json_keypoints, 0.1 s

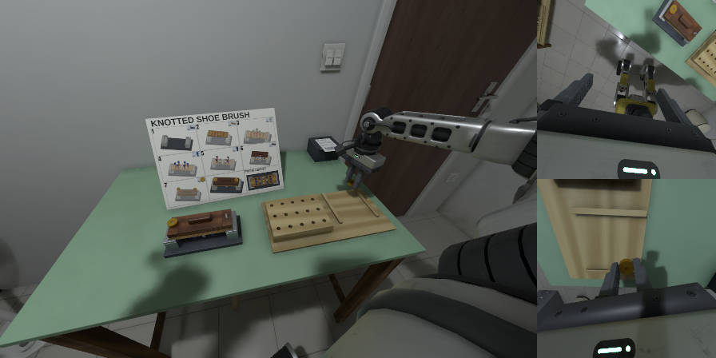R 365 -525 85, 0 0 -100, 100 -8 0, 24. L 304 156 407, 0 0 -100, 0 -100 0, 110. Base. Head -31 39. Camera 113 -44 472, 67 -40 -63, -52 -86 0
{"right": {"points": [364.0, -524.6, 205.2, 342.4, -522.9, 85.1, 386.7, -526.2, 85.3]}, "left": {"points": [303.6, 156.0, 527.0, 303.8, 91.2, 406.9, 303.7, 221.2, 407.1]}, "base": [0.0, 0.0, 0.000], "head": [-0.541, 0.681]}

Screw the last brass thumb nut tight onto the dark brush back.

{"right": {"points": [369.9, -499.4, 241.5, 360.4, -501.0, 121.4, 380.5, -497.4, 121.5]}, "left": {"points": [303.5, 156.2, 526.9, 303.8, 91.3, 406.8, 303.6, 221.3, 407.0]}, "base": [-0.2, 0.0, 0.000]}
